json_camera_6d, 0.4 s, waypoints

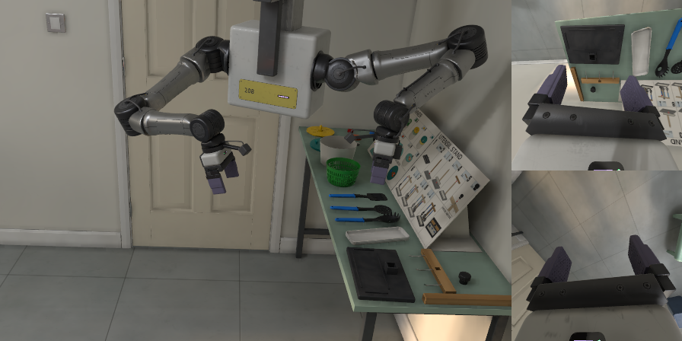R -87 31 1518, 27 89 36, -31 43 -85, 94. L 349 11 1508, -14 94 32, 23 -29 93, 88. Base. Camera 932, 6 -91 -42
{"right": {"position": [-0.087, 0.031, 1.518], "rotation": [0.911, -0.116, -0.396, -0.312, 0.432, -0.846], "gripper": 0.094}, "left": {"position": [0.349, 0.011, 1.508], "rotation": [-0.965, -0.200, 0.172, 0.226, -0.290, 0.930], "gripper": 0.088}, "base": [0.000, 0.000, 0.000]}

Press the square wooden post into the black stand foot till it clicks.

{"right": {"position": [-0.087, 0.031, 1.519], "rotation": [0.911, -0.116, -0.396, -0.312, 0.432, -0.846], "gripper": 0.094}, "left": {"position": [0.455, 0.112, 1.480], "rotation": [-0.983, -0.019, 0.180, 0.181, -0.112, 0.977], "gripper": 0.046}, "base": [0.000, 0.000, 0.000]}
